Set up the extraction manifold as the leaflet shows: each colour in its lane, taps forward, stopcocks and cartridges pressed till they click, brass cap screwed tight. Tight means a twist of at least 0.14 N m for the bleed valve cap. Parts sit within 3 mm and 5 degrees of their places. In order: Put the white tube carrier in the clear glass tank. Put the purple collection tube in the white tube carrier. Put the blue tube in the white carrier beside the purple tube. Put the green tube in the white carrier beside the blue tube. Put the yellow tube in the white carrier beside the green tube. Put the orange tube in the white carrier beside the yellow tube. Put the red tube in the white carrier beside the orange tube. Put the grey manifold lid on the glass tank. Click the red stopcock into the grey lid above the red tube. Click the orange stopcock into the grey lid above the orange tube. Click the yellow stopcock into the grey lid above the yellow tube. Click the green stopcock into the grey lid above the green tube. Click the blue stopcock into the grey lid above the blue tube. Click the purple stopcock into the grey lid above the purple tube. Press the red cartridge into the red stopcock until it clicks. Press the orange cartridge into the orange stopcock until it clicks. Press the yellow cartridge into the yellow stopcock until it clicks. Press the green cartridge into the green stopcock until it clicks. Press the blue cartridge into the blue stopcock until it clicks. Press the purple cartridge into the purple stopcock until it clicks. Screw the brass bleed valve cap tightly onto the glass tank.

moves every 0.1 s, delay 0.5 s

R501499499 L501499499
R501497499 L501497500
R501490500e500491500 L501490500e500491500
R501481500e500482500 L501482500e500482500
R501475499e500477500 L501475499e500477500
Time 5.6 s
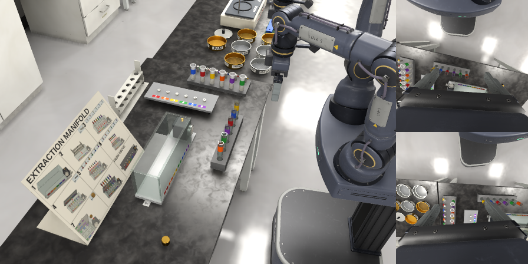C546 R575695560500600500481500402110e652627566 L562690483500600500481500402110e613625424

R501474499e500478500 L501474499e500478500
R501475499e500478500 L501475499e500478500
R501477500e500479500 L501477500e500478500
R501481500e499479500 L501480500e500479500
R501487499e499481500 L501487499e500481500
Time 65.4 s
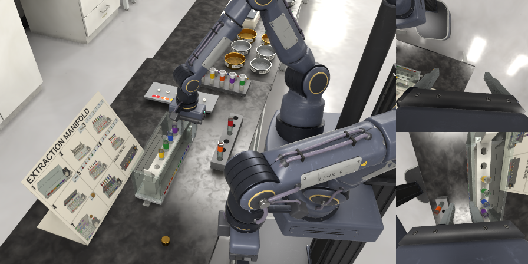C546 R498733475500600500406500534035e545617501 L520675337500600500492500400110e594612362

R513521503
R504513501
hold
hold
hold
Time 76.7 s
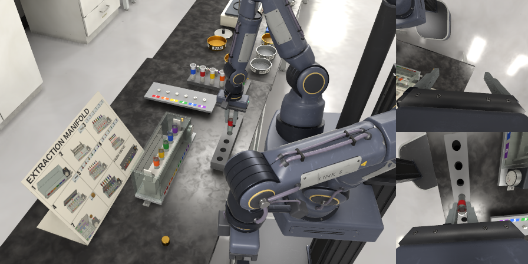C546 R533755512500600500406500533019e545619515 L520675337500600500492500400110e594612362

R500448499
R493456493
R484463486
R473472477
R465476470
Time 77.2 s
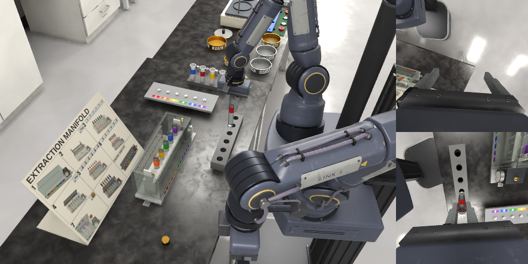C546 R533732512499600500406499533019e577609521 L520675337500600500492500400110e594612362

R460480465
R459483463
R459486462
R458488462
R458491463e461506479
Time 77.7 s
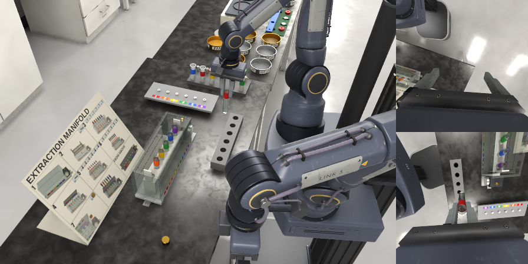C546 R522714503500600500406500533019e583608521 L520674337500600500492500400110e594612362

R458493463e461509478
R458494463e462512475
R459496463e463514473
R459498463
R459501463
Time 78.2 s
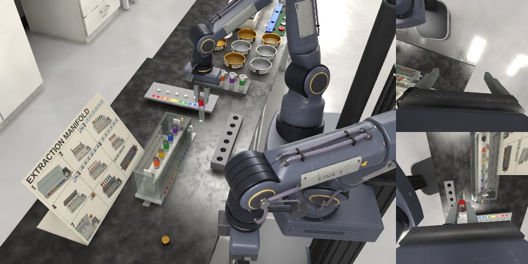C546 R500706483500600500406500533019e563610510 L520675337500600500492500400110e594612362

R459506463
R461511465
R469519473
R479525482
R489531492
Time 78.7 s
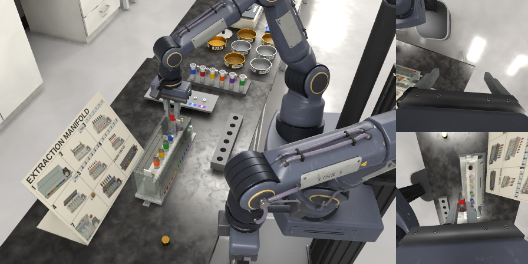C546 R477705463500600500406500533019e542618496 L520675337500600500492500400110e595612362

R497536498
R501534501
R502528502
R501516502
hold
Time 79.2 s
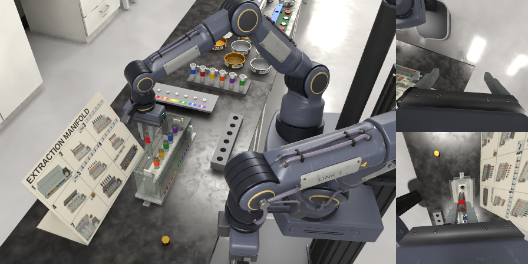C546 R462717450500600500406500533019e528631484 L520675337500600500492500400110e595612362

hold
hold
hold
R501510501
R501522501
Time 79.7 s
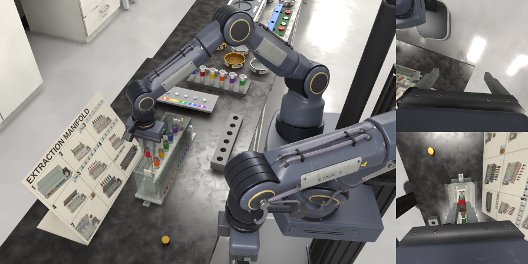C546 R462729450500600500406500533019e525635482 L520675337500600500492500400110e595612362

R502532501e488515498
R501534501500500500500e488517498
R502535501e488518496
R501529501e490516496
R501522500
R501514500
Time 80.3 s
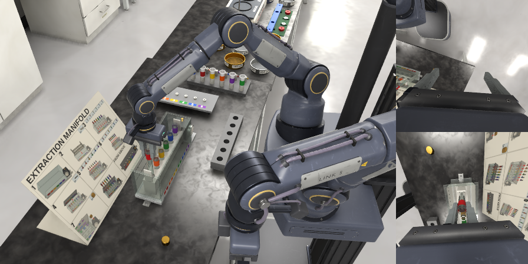C546 R462735450500600500406500533019e522638482 L520675337500600500492500400110e595612362

R501507501
hold
R501499501
hold
R501499501500500500510
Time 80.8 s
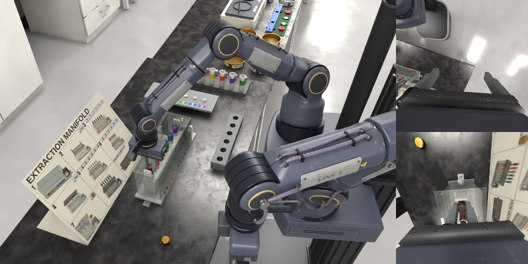C546 R462750450500600500406500533019e518646480 L520675337500600500492500400110e595612362

hold
hold
hold
hold
hold
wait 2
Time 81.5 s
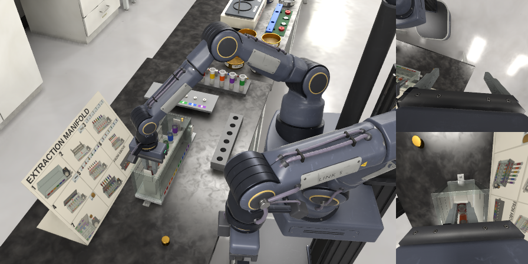C546 R462752450500600500406500533021e517646480 L520675337500600500492500400110e595612362

R501485500
R501471501
R501463502
R502464506500500500540
R504471520500500500540
R507480536500500500540
R510489549500500500540
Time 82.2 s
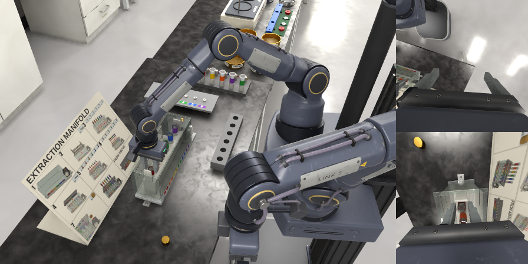C546 R462746450500600500406500533029e519643481 L520675337500600500492500400110e595612362

R511494555500500500528
R511498557e509489536
R511500557
R511502556
R511504557
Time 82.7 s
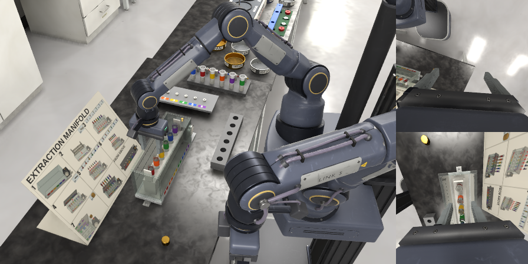C546 R464733463499600500406499533059e526632490 L520675337500600500492500400110e595612362

R511505556
R511507558
R511508557
R511508557
R511509556
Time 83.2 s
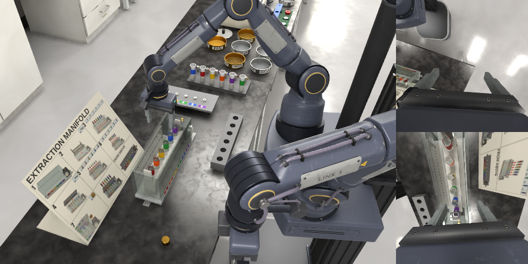C546 R470733493500600500406500533072e531628507 L520675337500600500492500400110e594612362

R511510554500499500500
R511512555e505511529
R511513556
R510514554
R510515553
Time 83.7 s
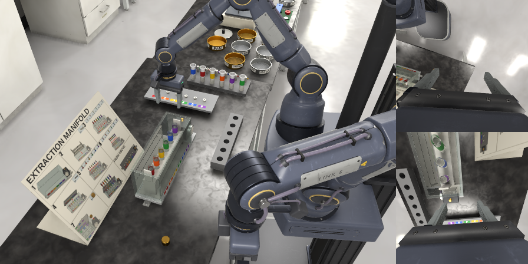C546 R475738523500600500406500533072e535628521 L520675337500600500492500400110e594612362

R510519553
R510521549
R508522536
R505520523
R502512510
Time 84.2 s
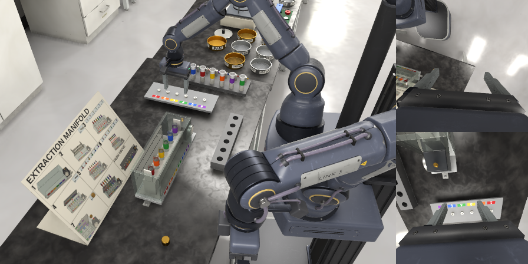C546 R481745552500600500405500532072e538635535 L520674337500600500492500400110e595612362

R501503503
hold
hold
hold
hold
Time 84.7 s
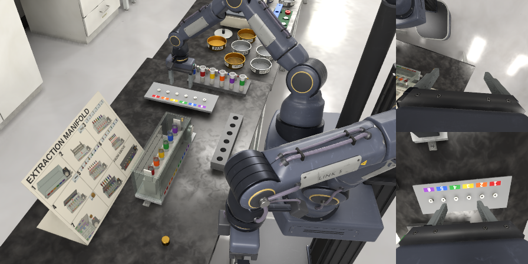C546 R484756569500600500405500532072e536644544 L520674338500600500492500400110e595612362

R500499498
hold
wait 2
R502508500
R502518501
R501523501
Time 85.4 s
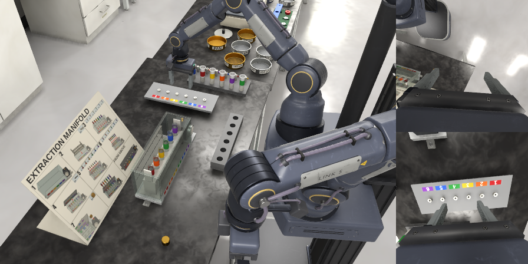C546 R484756569500600500405500532072e536644544 L520674337500600500492500400110e595612362

R500523501
R501523500
R502519500500499500500
R501511500
R501504500500500500500
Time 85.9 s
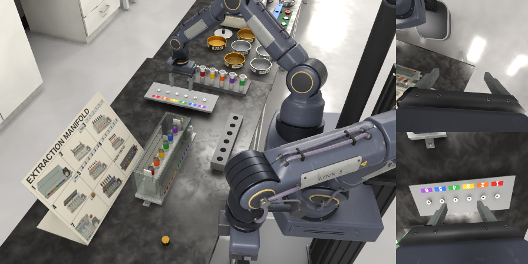C546 R484761569500600500405500532072e534648545 L520674337500600500492500400110e594612362

hold
R501499500500500500460
R501499500500500500460
R501499500500500500460
hold
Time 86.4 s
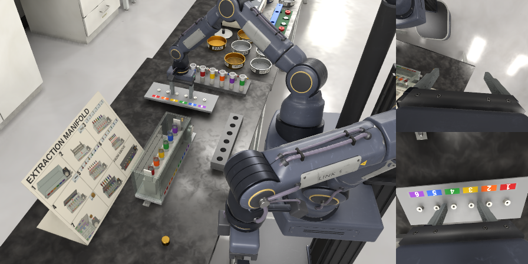C546 R484770569500600500405500532072e531653546 L520674337500600500492500400110e595612362

hold
R500499499500500500460
R500499499500500500490
R501499499500500500490
R501499500500500500490
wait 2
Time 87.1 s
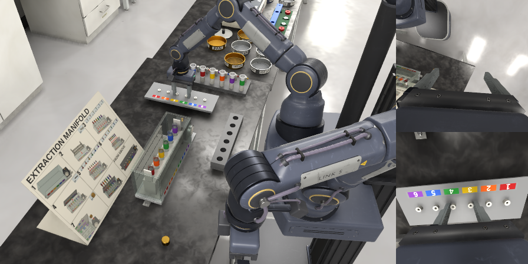C546 R484770569500600500405500532055e531653546 L520674337500600500492500400110e595612362

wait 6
R501485499
R501470498500499500500e511481498
R499455491500496501500
R498449483500492500500
R497449473500488500500
R496453465500484500500
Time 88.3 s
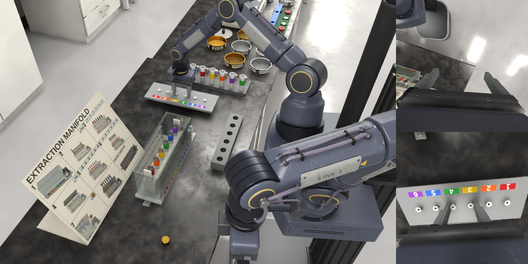C546 R484769569501600500405501532055e532652546 L520674338500600500492500400110e595612362

R495460458500480500500
R494465453500478500500
R494470450500477500500
R494474449499477500500
R494477446499475500500
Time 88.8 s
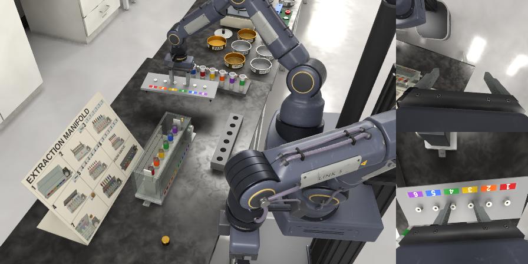C546 R483745559500600500401500515055e540636539 L520674337500600500492500400110e595612362

R494481446500475500500e499493488
R494484446500475500500
R493487445500474500500
R493489445500474500500
R493491444500474500500
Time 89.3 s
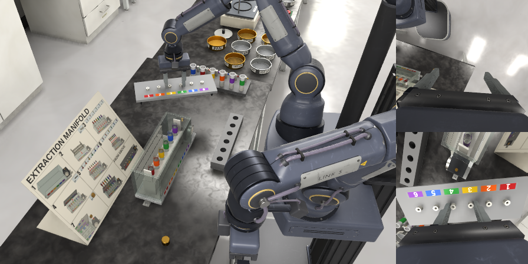C546 R479730532500600500404500472055e544626530 L520674337500600500492500400110e594612362

R494494445500475500500
R494498445499474500500
R494503447499475500500
R494508452499478500500
R496513464500484501500
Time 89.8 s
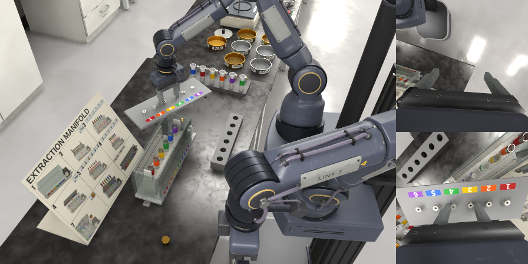C546 R475723503500600501428501431055e540625522 L520675337500600500492500400110e594612362

R498515479500490501500
R500510492e491509498
R501503498499499500500
hold
hold
